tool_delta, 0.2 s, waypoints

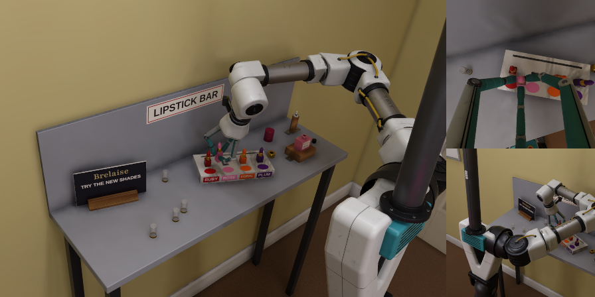R 75 762 1085, -18 90 40, 98 20 -2, 17, tips 0 -14 199, 15 8 199, -11 7 199. Base. Camera 858, 6 56 82, 99 -11 0

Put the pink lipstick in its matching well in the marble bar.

R525528528495508521485t501507497i491492497m503498498
